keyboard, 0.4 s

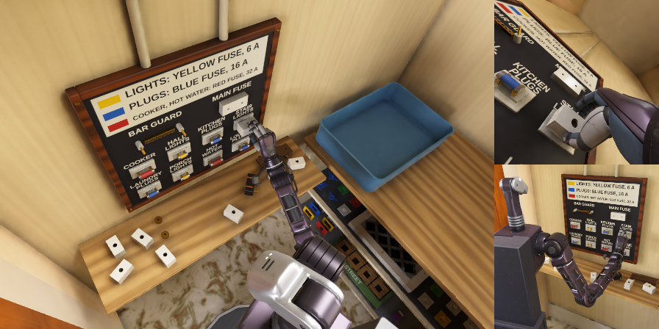R 79 824 687, -58 1 81, 1 -100 1, 29, tips 12 17 104, 20 59 105, 5 59 105, -8 36 48, -18 35 43. Base. Camera 1906, 7 83 55, 100 -8 0

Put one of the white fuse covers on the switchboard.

> a10 r1 w14 x15
